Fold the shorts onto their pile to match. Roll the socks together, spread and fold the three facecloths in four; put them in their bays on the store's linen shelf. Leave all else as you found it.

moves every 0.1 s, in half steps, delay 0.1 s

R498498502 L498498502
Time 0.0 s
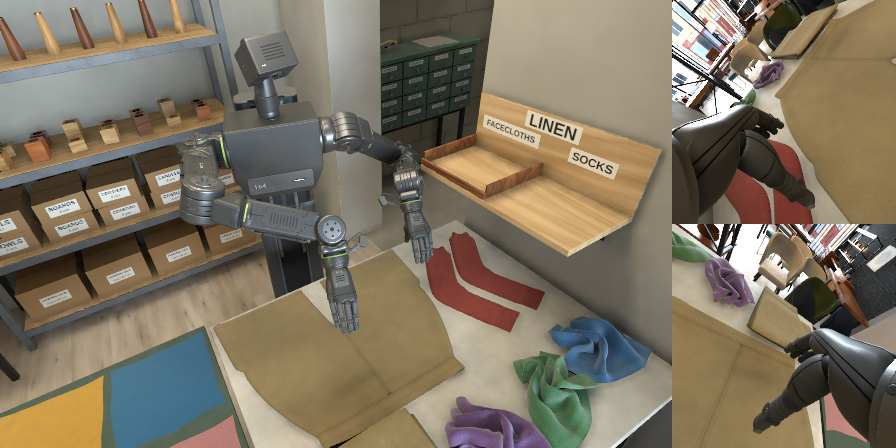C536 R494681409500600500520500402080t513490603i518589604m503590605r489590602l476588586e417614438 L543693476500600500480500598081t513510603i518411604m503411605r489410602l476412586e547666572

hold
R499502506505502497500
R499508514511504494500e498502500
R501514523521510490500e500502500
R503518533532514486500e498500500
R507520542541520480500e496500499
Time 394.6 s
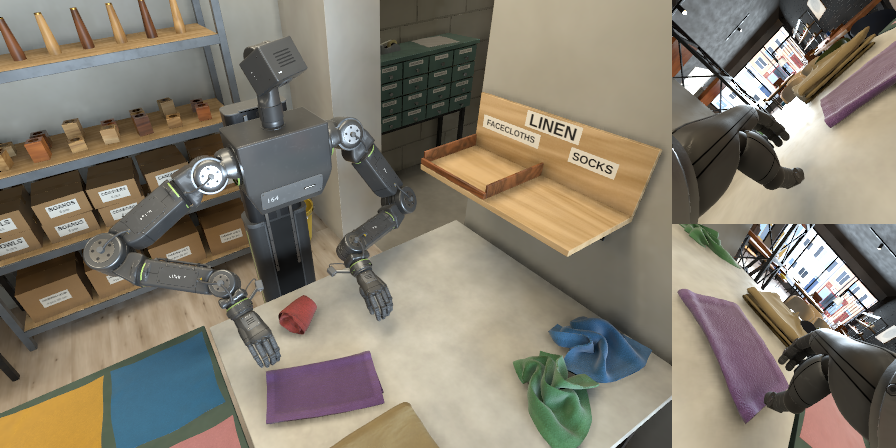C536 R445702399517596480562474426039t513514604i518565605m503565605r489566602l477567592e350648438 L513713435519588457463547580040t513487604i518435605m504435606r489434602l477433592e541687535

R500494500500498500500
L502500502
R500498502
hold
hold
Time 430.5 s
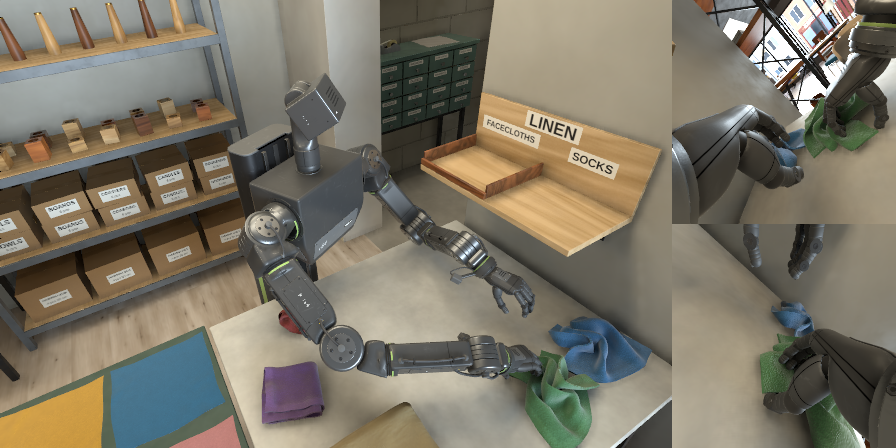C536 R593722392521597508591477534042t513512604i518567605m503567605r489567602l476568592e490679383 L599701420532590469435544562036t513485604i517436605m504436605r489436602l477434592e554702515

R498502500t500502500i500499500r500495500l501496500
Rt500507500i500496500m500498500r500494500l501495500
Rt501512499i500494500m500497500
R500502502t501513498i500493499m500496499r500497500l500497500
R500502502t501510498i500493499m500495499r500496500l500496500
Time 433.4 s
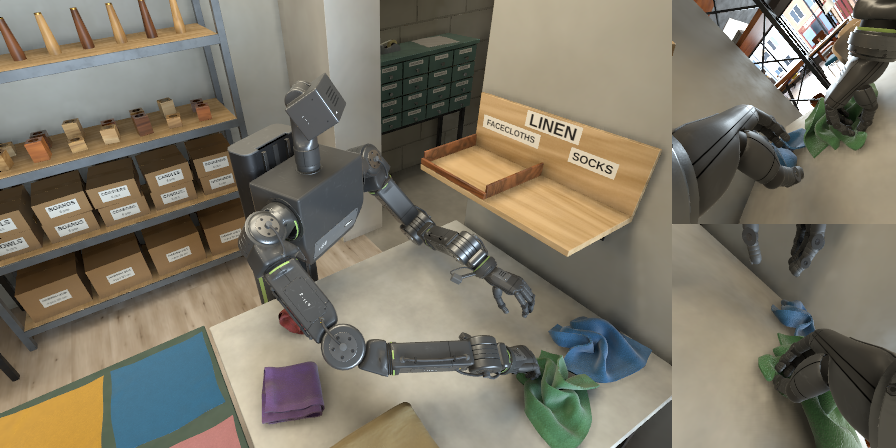C536 R594723392521597508592478534003t513536601i518551604m503553604r489550602l477551592e490679384 L599701420532590469435544562036t513485604i517436605m504436605r489436602l477434592e554702515

Rl500499500
hold
R498502502m500499500
hold
hold
R498504502i499497499
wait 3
R494492499500500500500 L505502495502502502500t499501500i500499500m500499500r500499500
R490480498500502498500 L510508490505504505500t499502500i500498500m500498500r500498500l500499500
R484470497501504496500 L516512485508508508500
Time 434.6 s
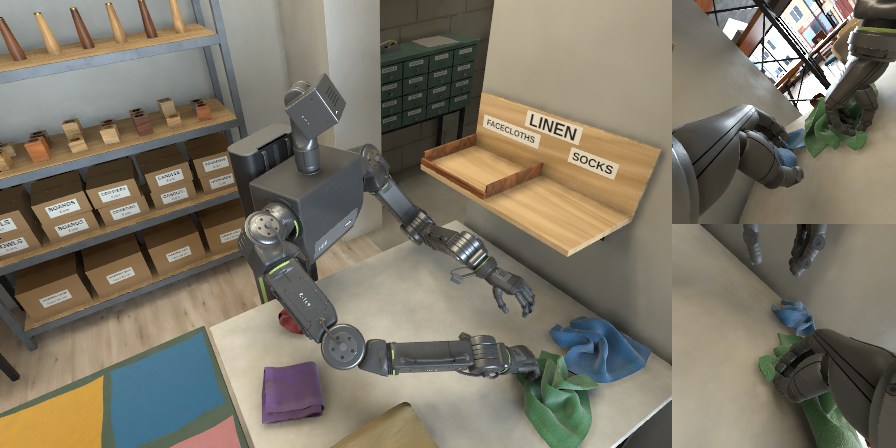C536 R594722392521597508592478533002t513536601i517550604m503552604r489549602l477551592e490679384 L600702419530590470435543563038t513486604i518435605m504435606r489435602l477433592e555702515

R479464495501508496500m500499500 L518514482510510508500
R471464494501512494500 L521516480510510508500t500501500l500499500
R465470492501518494500t501503499 L523516480508508508500r500499500
R459476493502522492500i500497499 L523516478508508508500
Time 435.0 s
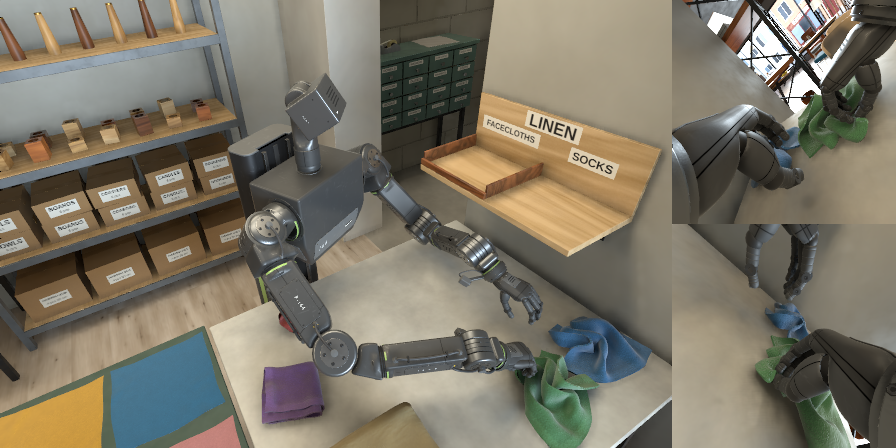C536 R590717391524597507593475528002t513536601i517550604m503551604r489549602l477551592e484680379 L603705416525593474437536569040t512487604i518434605m504434606r489434602l477432592e558699512

R455480492502524492500l500499500 L521516478508506508500
R451482489502524492500 L521516480508506508500
R447486488502524492500 L521514480507506508500t500501500i500499500m500499500l500499500
R441490487502524492500 L520514482507506506500
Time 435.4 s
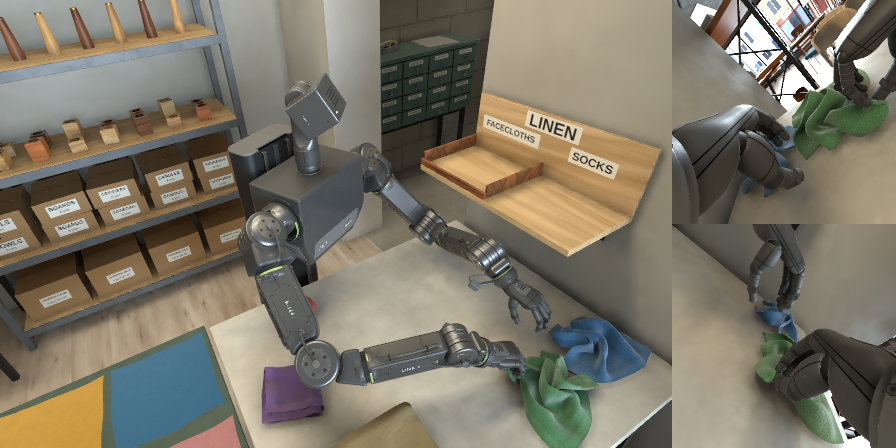C536 R583714389529596504594471515001t513537601i517550604m503551604r489549602l477550592e474683376 L606708412519595477438530572041t512487604i518434605m504434606r489433602l477432592e561696508

R439492487502524492500 L518514482507506506500
R445494488502520492500 L514510485507506506500
R455496490501516494500 L510508490
R472496496 L505504495503504503500
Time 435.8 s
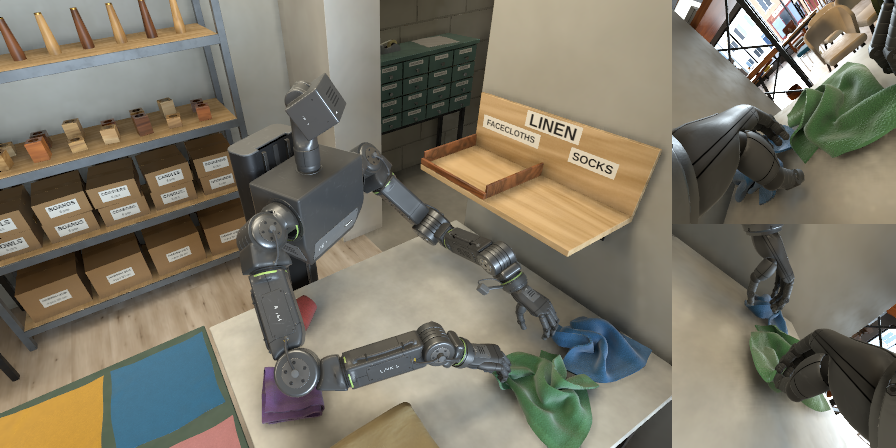C536 R574713387533594501594467503001t513537601i517550604m503551604r489549602l477550592e464687375 L609710410516597480439525575042t512488604i518434605m503434606r489433602l477431592e563694504

R486498499
hold
hold
L500498502
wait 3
L501504494502498500500
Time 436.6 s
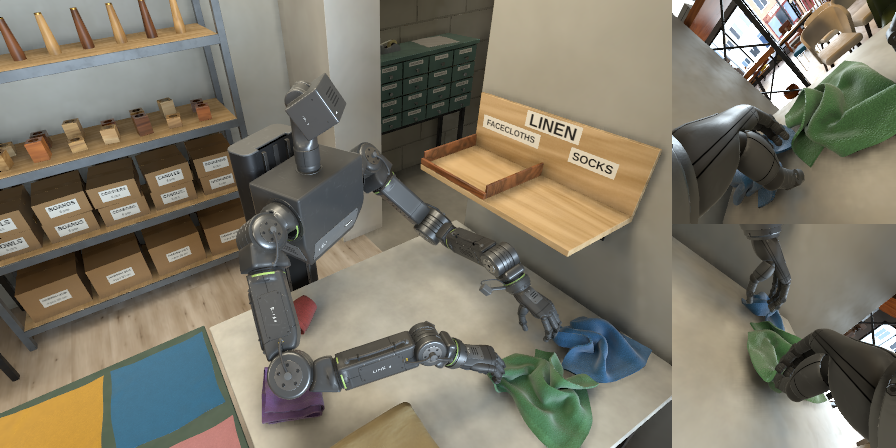C536 R573713387534594501594466501001t513537601i517550604m503551604r489549602l477550592e462687375 L610710409515597481440524576042t512488604i518434605m503434606r489433602l477431592e563693504

L505510487503498503500t500499500m500501500r500501500l500501500
L507518479507496506500t501494500i500503500m500502500
L509524475507496506500t500498500i500502500
L509528475509494506500t500496500i500503500l500501500
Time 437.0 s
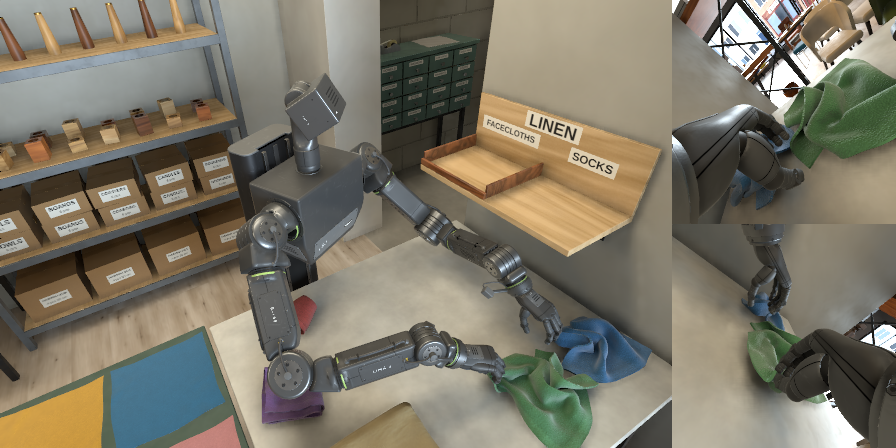C536 R573713387534594501594466501001t513537601i517550604m503551604r489549602l477550592e462687375 L610712408514598483439522576040t512487604i518434605m504434606r489434602l477432592e563692501

R498498502 L509532479509494506500t500501500i501500500
L508534483509496506500i500499500
L506536489507498506500t500502500i500499500
L506532493
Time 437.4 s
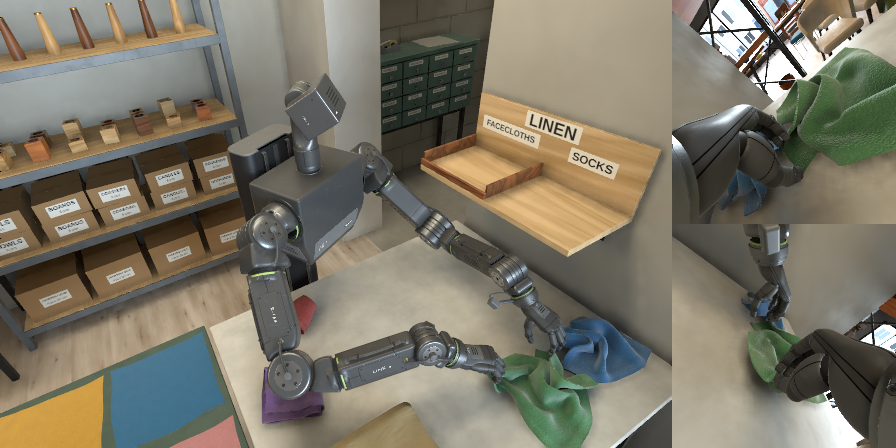C536 R573713387534594501594466501001t513537601i517550604m503551604r489549602l477550592e462687375 L612718404510599489436515575037t513485604i518435605m504435605r489434602l477433592e563690494

L503526497503500503500
hold
hold
hold
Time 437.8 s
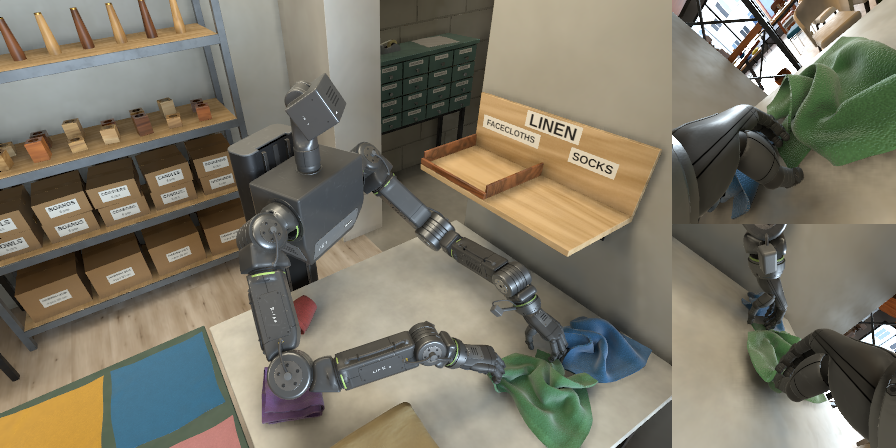C536 R573713387534594501594466501001t513537601i517550604m503551604r489549602l477550592e462687375 L613722403508599491435512575038t512486604i518435605m504435605r489434602l477433592e562690493

L500500502
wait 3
L500502502
L500504502
hold
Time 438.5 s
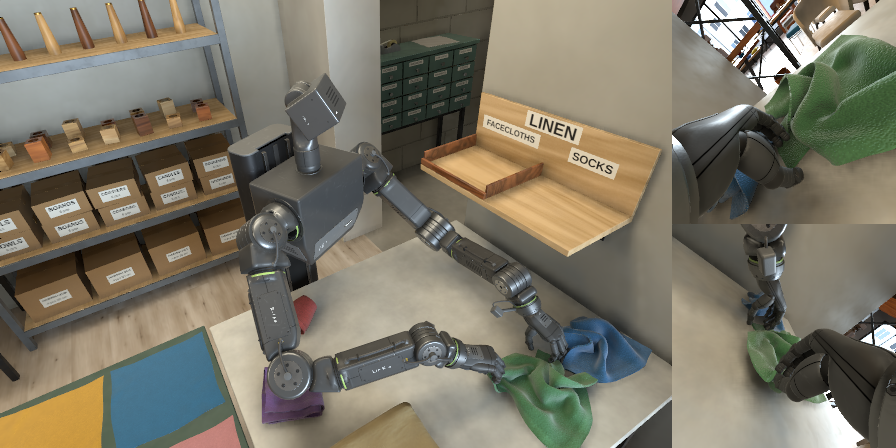C536 R572713387534594501594466501001t513537601i517550604m503551604r489549602l477550592e462687375 L613722403508599491435512575038t512486604i518435605m504435605r489434602l477433592e562690493

L498506500
L498506500
hold
L500506502
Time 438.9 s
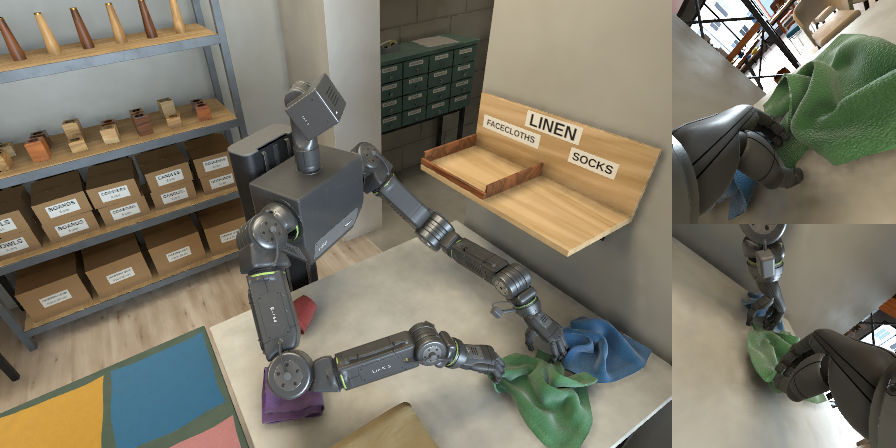C536 R572713387534594501594466501001t513537601i517550604m503551604r489549602l477550592e462687375 L613723403508599491436512575038t512486604i518435605m504436605r489434602l477433592e562690492

hold
L500504502
Lt501500501
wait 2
L500504502498500500500t501498500i500501500m500501500r500505500l500504500
Lt501493499i500504500m500503500r500507500l500507500
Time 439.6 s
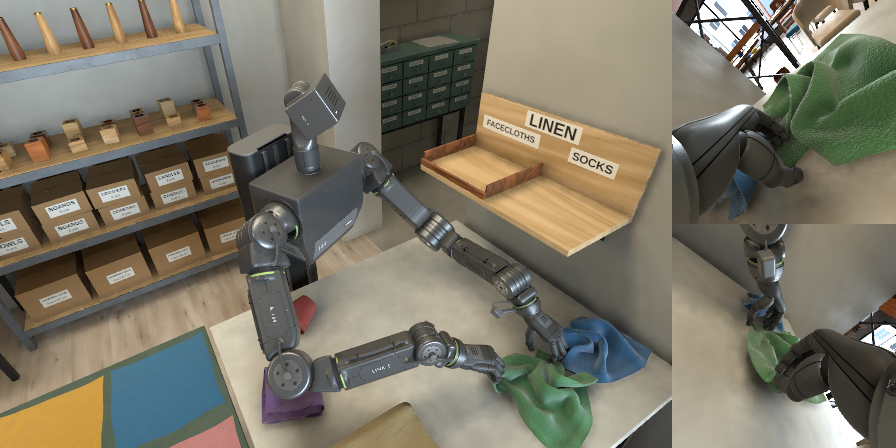C536 R572713387534594501594466501001t513537601i517550604m503551604r489549602l477550592e462687375 L613723403508599491436512576038t512486605i518435605m504436605r489435602l477434592e562690492

Lt501489498i500506499m500504499
L500504502497500497500t501487498i500506499m500504499r500504500l500504500
Li500505499m500503499r500503500l500503500
Lt501493499i500505500m500504500r500503500l500503500
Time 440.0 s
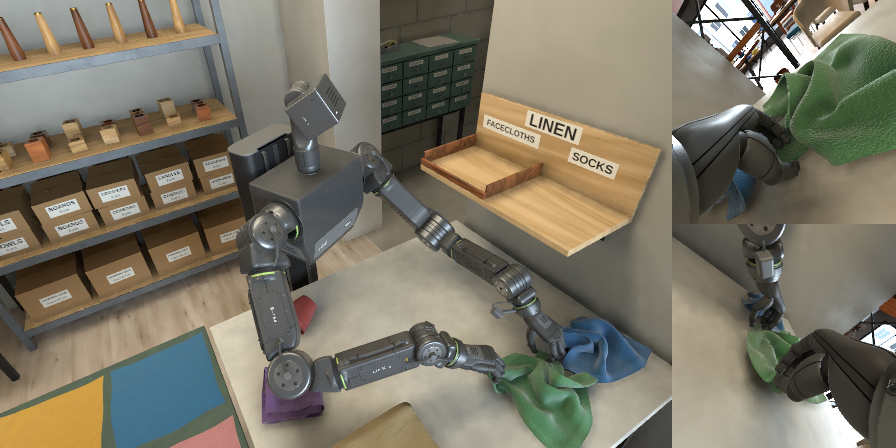C536 R573713386534594501594466501001t513537601i517550604m503551604r489549602l477550592e462687375 L613723403509599490436513575021t513474603i518442604m504440605r489442602l477440592e562690493

Lt501495499r500503500l500503500
L500502500t500495499i500504500m500504500r500504500l500504500
Lt500496499i500504499m500504499r500504500l500504500
Lt500498500m500503500
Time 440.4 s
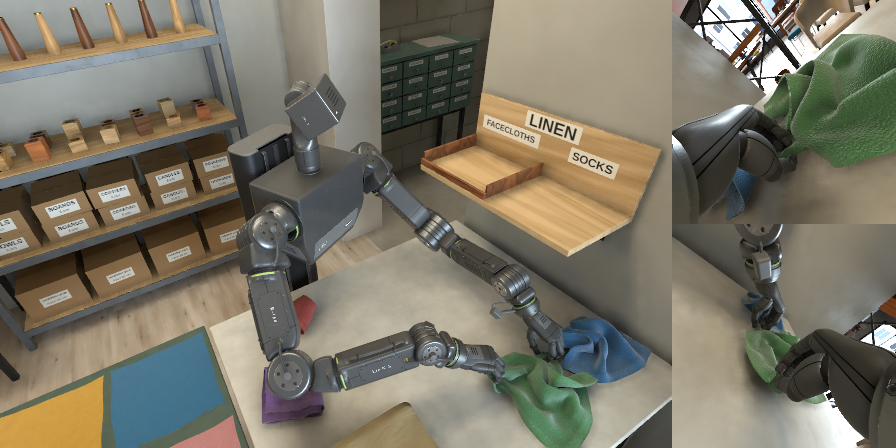C536 R572713387534594501594466501001t513537601i517550604m503551604r489549602l477550592e462687375 L613724403509599489436514575011t514469602i518446604m504444604r489447602l476445592e562691493

L498502502t500502501i500501500r500503500l500503500
L498502502t499504502i500499501
L498504502
Lt499503501r500502500l500502500
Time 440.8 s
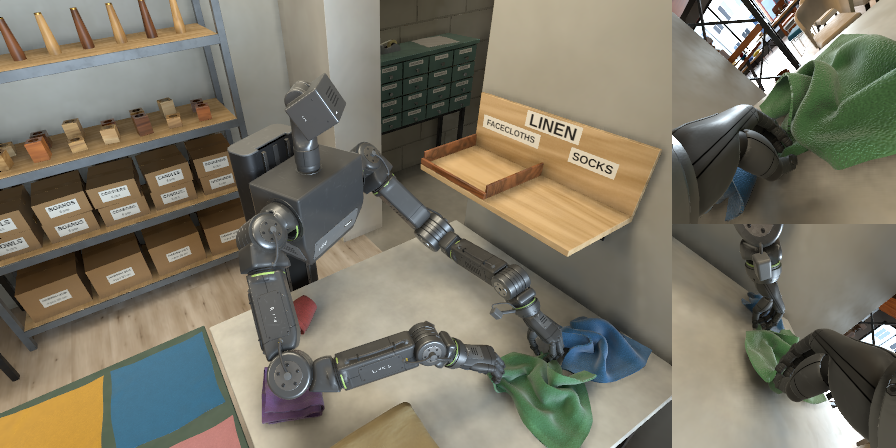C536 R572713387534594501594466501001t513537601i517550604m503551604r489549602l477550592e462687375 L613723403509599489436514575011t513470603i518447605m504445605r489449602l476448592e562691493

Lm500501500
L500504502500500500500t500504501
hold
L500506502t500505501r500497500l500497500
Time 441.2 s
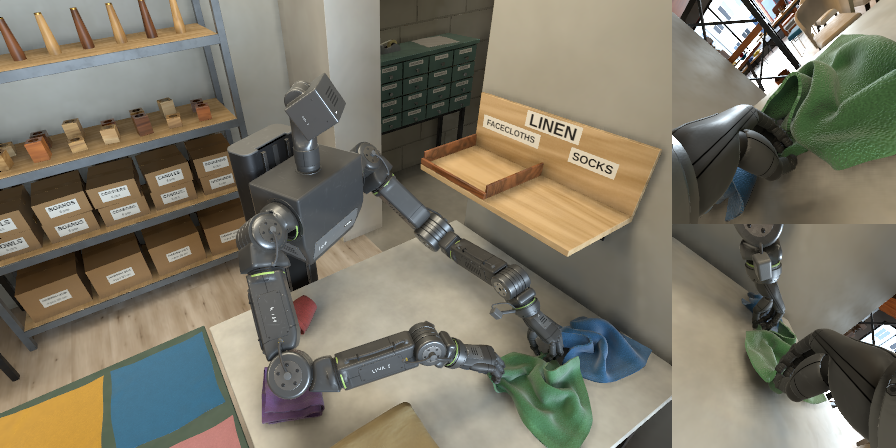C536 R572713387534594501594466501001t513537601i517550604m503551604r489549602l477550592e462687375 L613723403509599489436514575011t513470603i518447605m504446605r489451602l476449592e562691493

Lt500503501m500499500r500498500l500498500
L500504502t500498500i500502500m500501500r501500500l501500500
Lt500494499i500504499m500502500r500501500
Lt500493498
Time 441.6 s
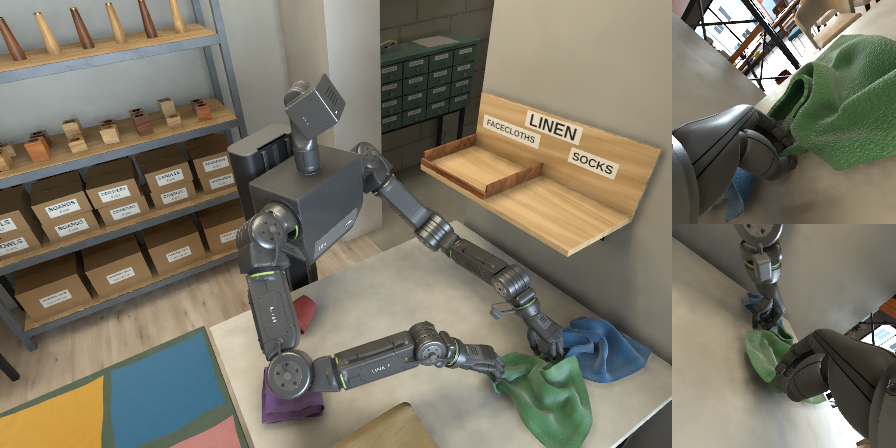C536 R572713387534594501594466501001t513537601i517550604m503551604r489549602l477550592e462687375 L613724403509599489436514575009t513469603i518448605m504446605r490450602l477448592e562691493

Lt500493498i500504499m500503500r500501500l500501500
Li500504499r500502500
Ll500501500
L500506502m500502499
Lr500501500l500501500
L500504502i499504499
Lt501495499
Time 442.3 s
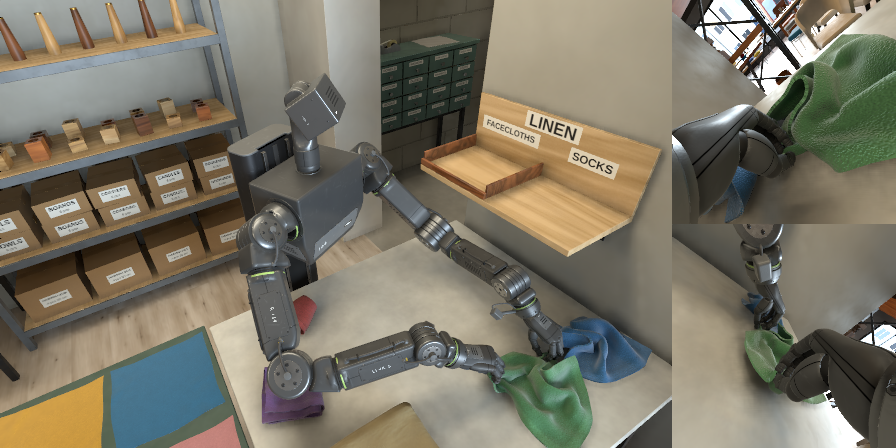C536 R572713387534594501594466501001t513537601i517550604m503551604r489549602l477550592e462687375 L613724402510599489436515575004t513466602i517450604m503448604r489452602l477450592e562691493

hold
Lm500502500
Li500504499l500501500
L500506502m500503500r500501500
Li500505499
L500504502t500495498
Ll500501500
Lt500494498
Lr500501500
Li500505499
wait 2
R493496496498502500500 L494492507498500500500m500503499
R485492493498504500500 L490480510497500497500l500501500
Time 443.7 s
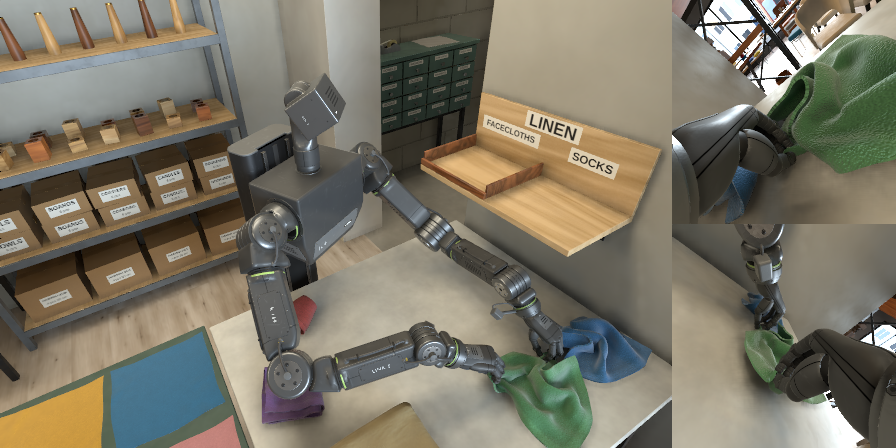C536 R572713386534594501594466501001t513537601i517549604m503551604r489549602l477550592e462687375 L613723402510599489436515575003t513466603i518450605m503449605r489454602l477452592e562691493

R474486486498506500500 L483462513493500494500t501493497
R465480484500508498500 L474446515492500492500i500505498
R457476482501508496500 L468442515488498489500
R452472483499508494500 L464444517486496489500
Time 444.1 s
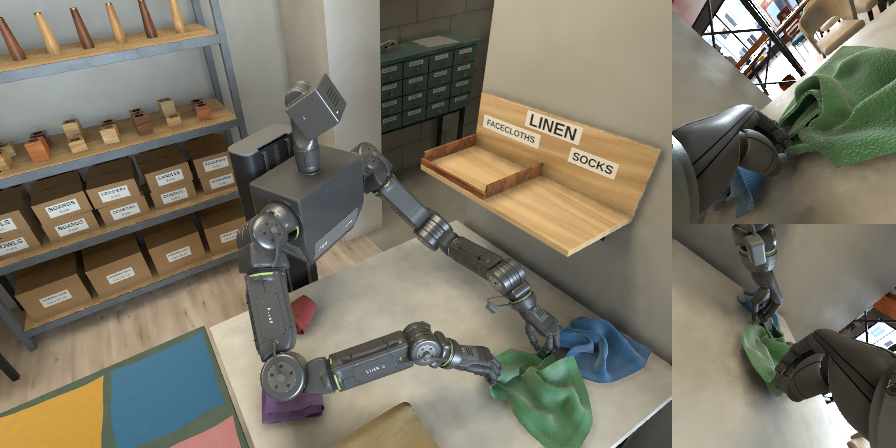C536 R568711384535594499594465498001t513537601i517549604m503551604r489549602l477550592e457687373 L610717404513598485436520574002t513465603i518451605m503450605r489454602l477453592e561693497

R450470483499506494500 L460448516486496489500
R448470485499506494500 L454450514486496489500
R449466483500506492500 L450454516487496487500
R446464484500506492500 L444456514485496486500
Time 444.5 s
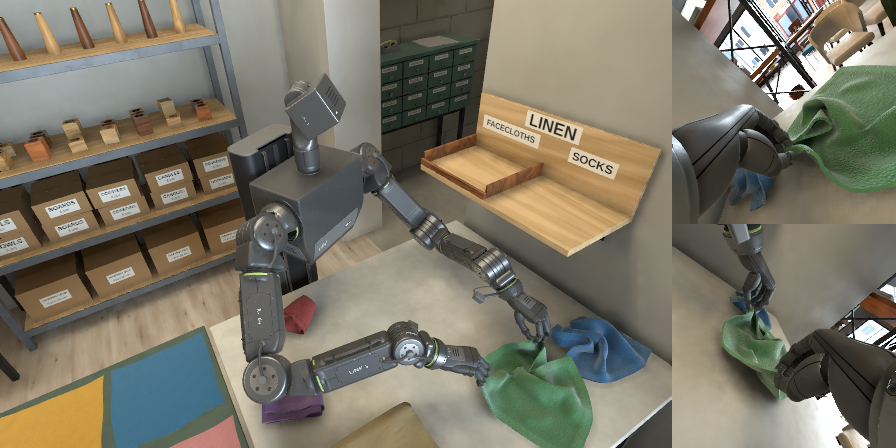C536 R560706381538592497592462494001t513537601i517549604m503551604r489549602l477550592e448686371 L604708406520595477436530571002t513465602i518451605m503450605r489454602l477453592e559697502

R444462484500506492500 L438460513485496486500
R444462486500504492500 L436464513485496486500
R452466487499504494500 L443472510488496489500
R461472491 L455478509490498492500
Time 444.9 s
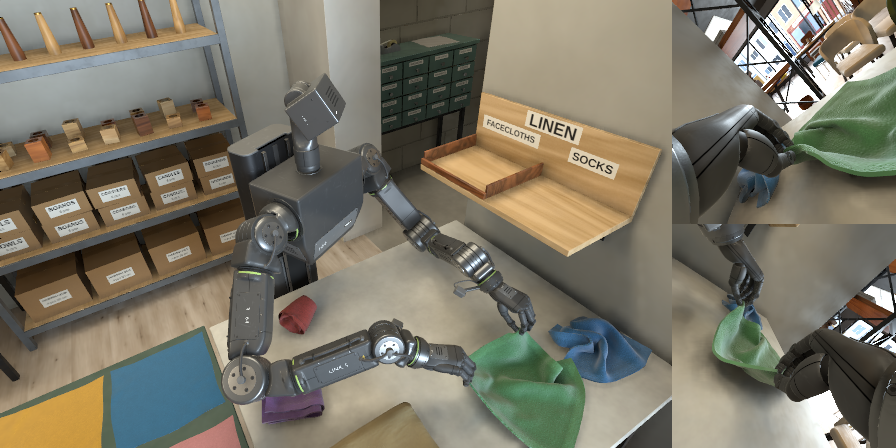C536 R551700378543590496590457492001t513537601i517549604m503551604r489549602l477550592e439682370 L594702408528591470437541566002t513465602i518451605m503450605r489454602l477453592e554701505

R476484497498502498500 L472488506
hold
Lt500494498
hold
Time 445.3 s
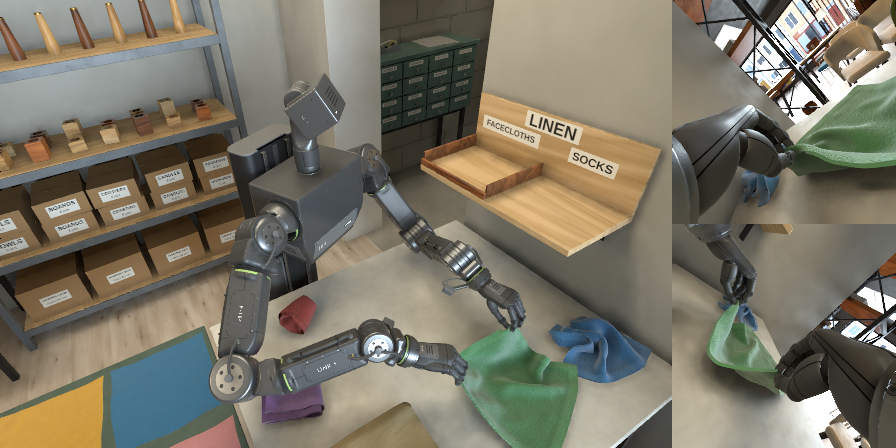C536 R549698377544590495589456491001t513537601i517549604m503551604r489549602l477550592e435681369 L591701408530590468438544565002t513465602i518451605m503450605r489454602l477453592e552703506

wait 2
R498494502e501490496 L500494502
R500480502e501476496 L500480502e504480499
R500462502e501460496 L500462502e504462499
R500444502e503448497 L500444502e505448497
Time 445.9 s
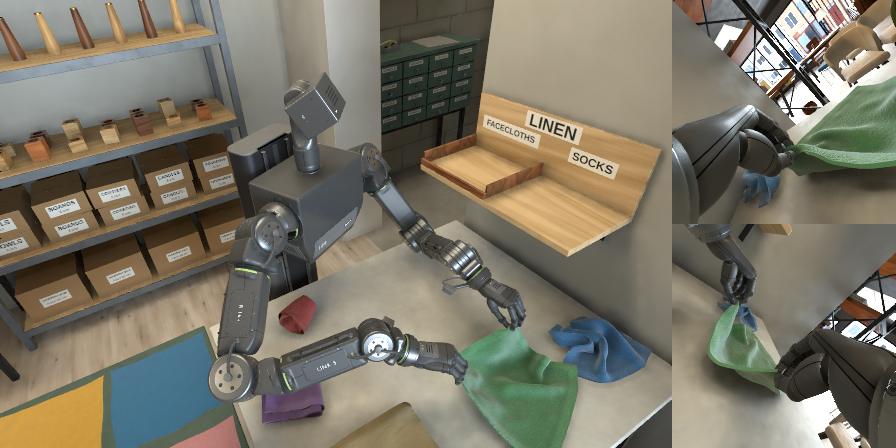C536 R548696377543590495590456491001t513537601i517549604m503551604r489549602l477550592e435680369 L591700408530590468438544565002t513465602i518450605m503450605r489454602l477453592e552702506

R498432502e503442497 L497432503e505442495
R498436502e502442498 L498436502e503442497
R500440502e502444500 L500440502e502442498
R500452502e500446502 L500452502e498444502
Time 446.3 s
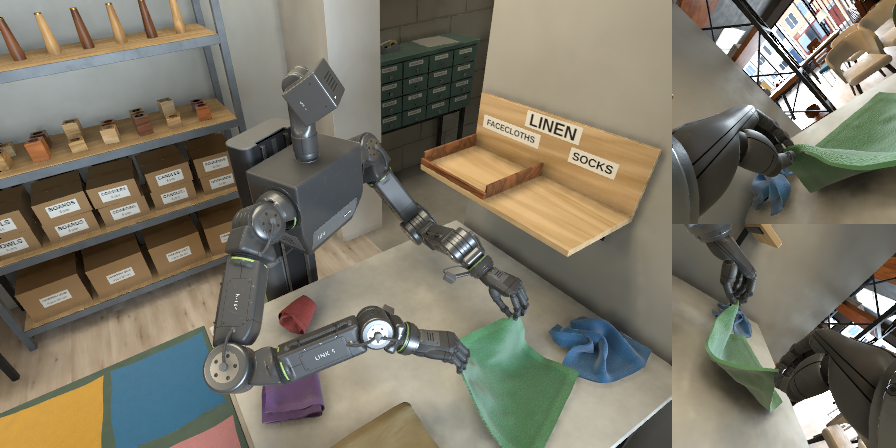C536 R548686377544590495589456491001t513537601i517549604m503551604r489549602l477550592e436671368 L591690408530590468438544565002t513465602i518450605m503450605r489454602l477453592e553694506

R500468502e499460504 L500468502e497458503
hold
hold
hold
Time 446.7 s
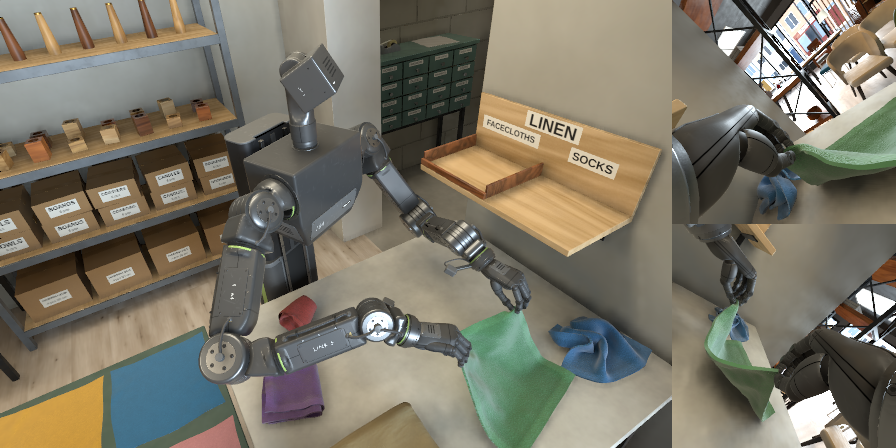C536 R548682377544590495589456491001t513537601i517549604m503551604r489549602l477550592e435664369 L591685408530590468438544565002t513465602i518450605m503450605r489454602l477453592e552686506

hold
R495506505 L499506506
R489518506502502502500 L496516509500502500500
R482532508501504506500 L495528511500506500500
R477544509502504509500 L495536513500508500500
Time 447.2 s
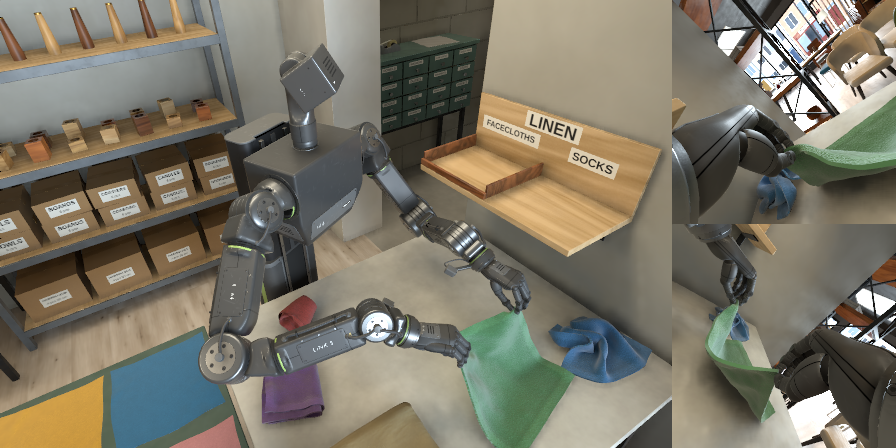C536 R548683377543590495590457491001t513537601i517549604m503551604r489549602l477550592e434664369 L591686409530590468438544565002t513465602i518450605m503450605r489454602l477453592e552687508

R477550509502504511500 L495542515500510500500
R476552509502504511500 L495546515500508500500
R476552509502504511500 L495546515500508500500
R473552510502506511500 L495546515500508500500
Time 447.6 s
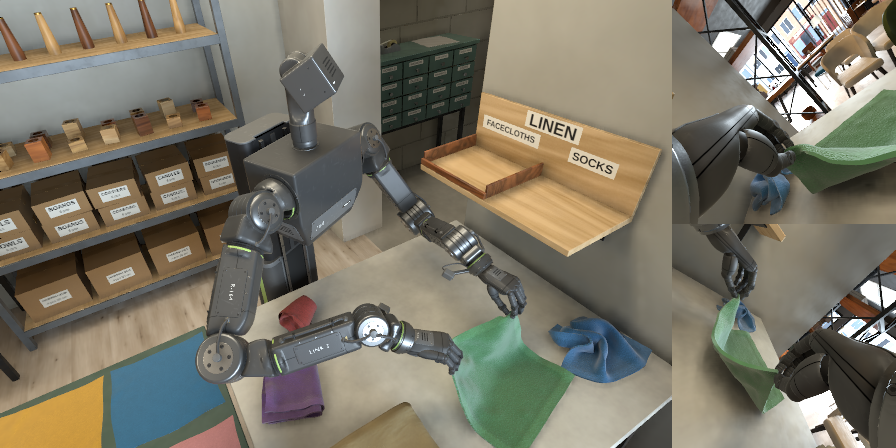C536 R544691378538592495592462488001t513537601i517549604m503551604r489549602l477550592e432666371 L590693411528590467442544568002t513465602i518450605m503450605r489454602l477453592e550688513

R473552510502506511500 L495546515500510500500
R475552511500506508500 L495544515500510500500
R479544510500504508500 L495538513
R484534507 L495528511500506500500
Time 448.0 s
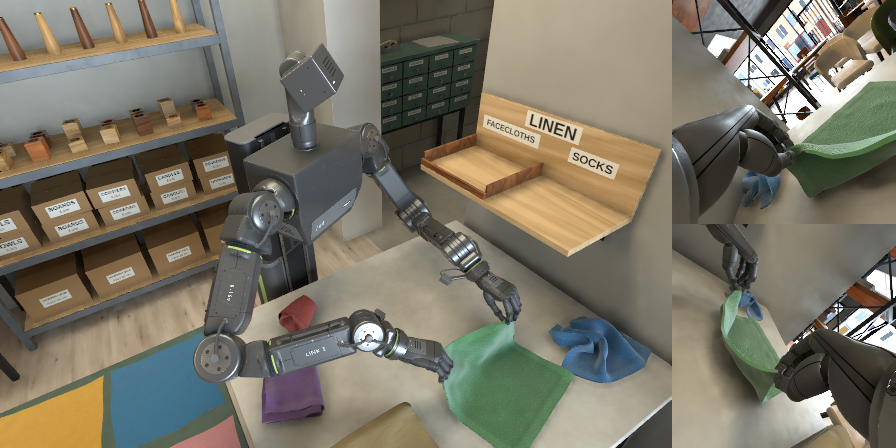C536 R540700380533594495593467485001t513537601i517549604m503551604r489549602l477550592e429669373 L589701413526590465445544571002t513465602i518450605m503450605r489454602l477453592e549689517

L498516508
hold
R498502502
hold
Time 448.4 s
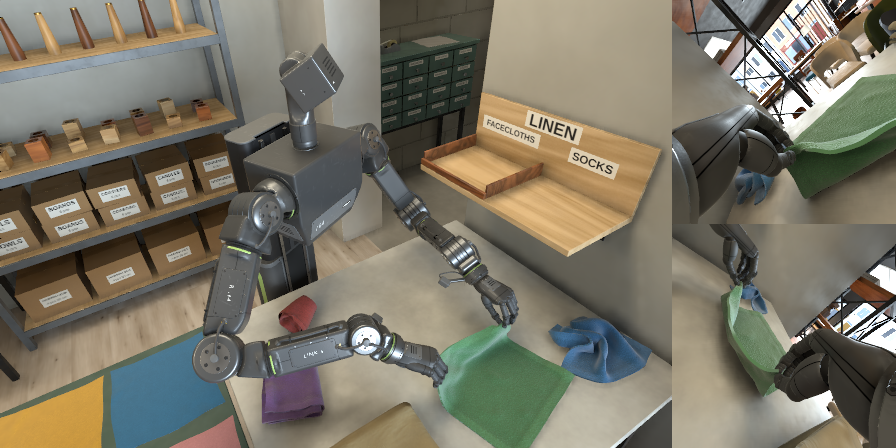C536 R538704380531595495594468484001t513537601i517549604m503551604r489549602l477550592e428669374 L589704414526590465447544572002t514465602i518450605m503450605r489454602l477453592e549689518

hold
hold
B497502499
B488506497
B475513493
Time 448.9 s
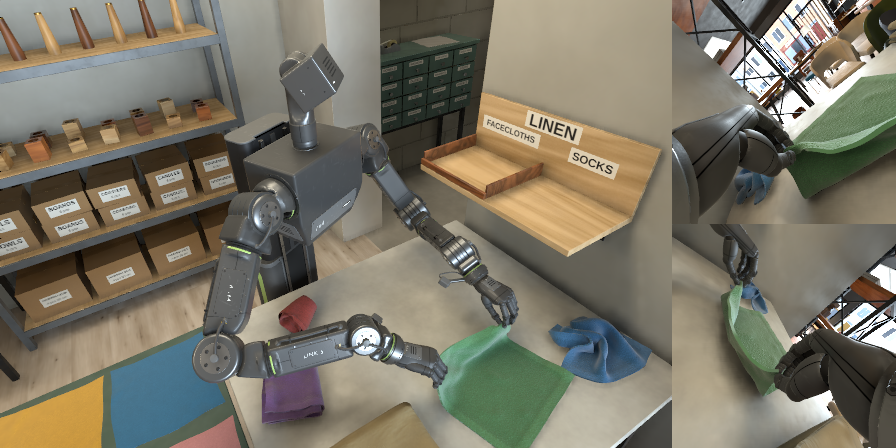C536 R538704380531595495594469484001t513537601i517549604m503551604r489549602l477550592e427669376 L589704414526590465447543573002t514465602i518450605m503450605r489454602l477453592e548689520

B463520490
B453526487
B447529486
B445530485
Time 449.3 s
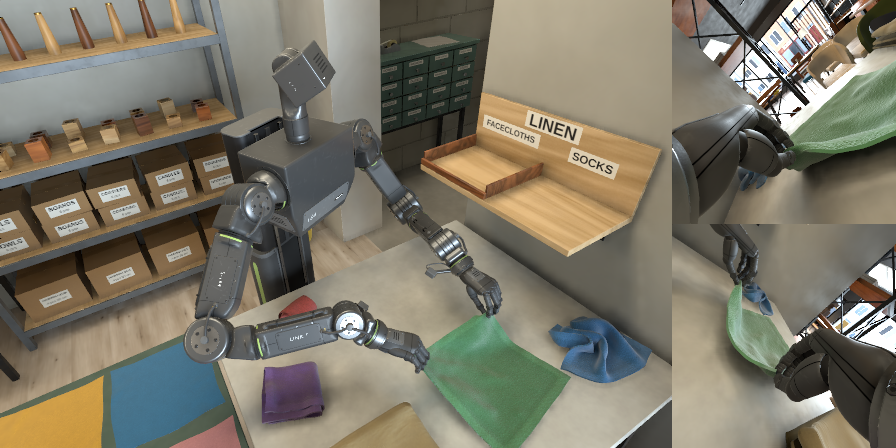C536 R527704395531595494593469481001t513537601i517549604m503551604r489549602l477550592e415669396 L578704427525590464449544574002t514465603i518450605m503450605r489454602l477453592e541689536

B447529486
B452527487
B460522489
B471516492
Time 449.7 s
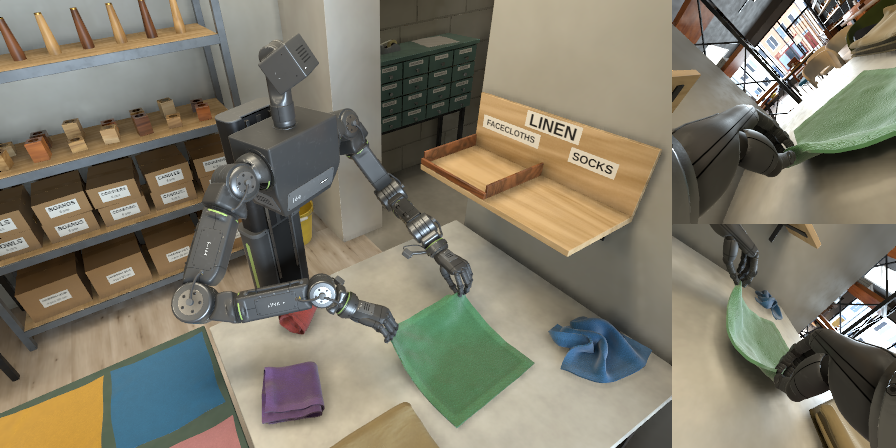C536 R515703413531595493592468478001t513537601i517549604m503551604r489549602l477550592e405669414 L567703443523590463452544576002t514465603i518450605m503450605r489454602l477453592e535689550

B484509495
hold
hold
hold
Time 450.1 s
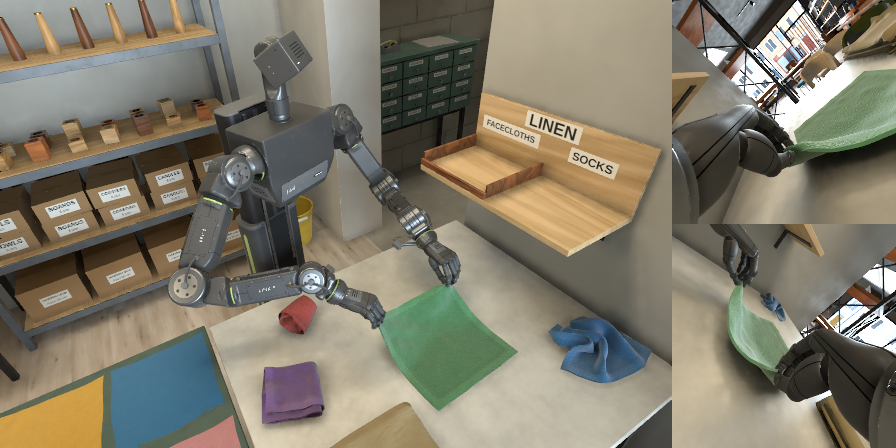C536 R510703421531595492592468477001t513537601i517549604m503551604r489549602l477550592e400669424 L563703450523590463453544577002t514465603i518450605m503450605r489454602l477453592e532689558

hold
hold
hold
hold
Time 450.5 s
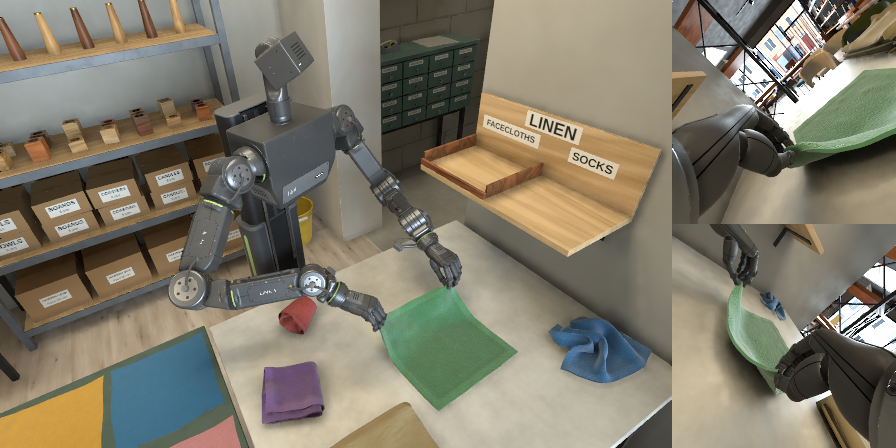C536 R510704420531595492592469477001t513537601i517549604m503551604r489549602l477550592e400669424 L563704449523590463453544577002t514465603i518450605m503450605r489454602l477453592e532689557

hold
hold
hold
hold
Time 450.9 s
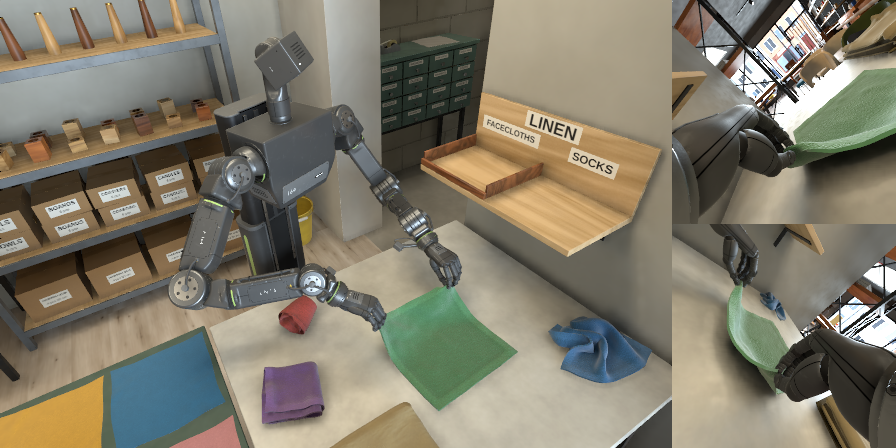C536 R510704421530595492592469477001t513537601i517549604m503551604r489549602l477550592e400669424 L563704450523590463453544577002t514465603i518450605m503450605r489454602l477453592e532689557

R494504509 L494504509500502500500
R486512515500500502500 L488512516500504500500
R478520526501502504500 L480520526502508500500
R470524532501502506500 L472526533502510500500
R468528536 L469530538502512500500
